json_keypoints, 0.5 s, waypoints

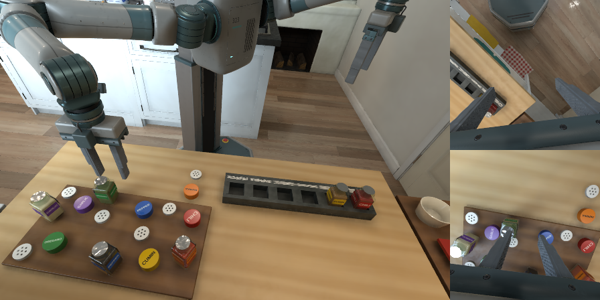R 244 -681 136, 0 0 -100, 82 57 0, 57. L 586 -17 318, 0 0 -100, 0 100 0, 128. Base. Camera 703 -800 593, -45 58 -68, 75 65 5
{"right": {"points": [243.5, -681.3, 256.2, 212.6, -702.9, 136.1, 275.4, -659.2, 136.4]}, "left": {"points": [586.3, -16.9, 437.9, 586.0, 57.3, 318.0, 586.0, -90.7, 317.8]}, "base": [0.0, 0.0, 0.000]}

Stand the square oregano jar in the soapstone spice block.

{"right": {"points": [211.9, -707.7, 244.4, 180.4, -729.9, 124.5, 243.3, -686.2, 124.3]}, "left": {"points": [586.3, -17.0, 438.0, 586.1, 57.1, 318.1, 586.1, -90.9, 317.9]}}
